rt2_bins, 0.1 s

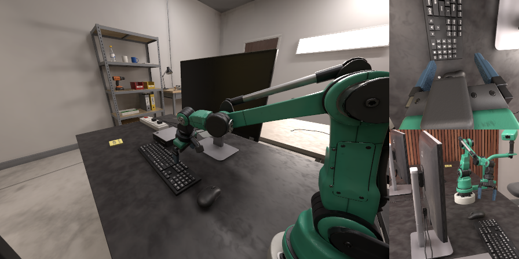R 388 13 162, 36 -23 -91, 8 -96 28, 76. Camera 66 275 424, 66 -65 -38, -70 -72 0

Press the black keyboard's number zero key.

0 126 128 130 128 128 128 0
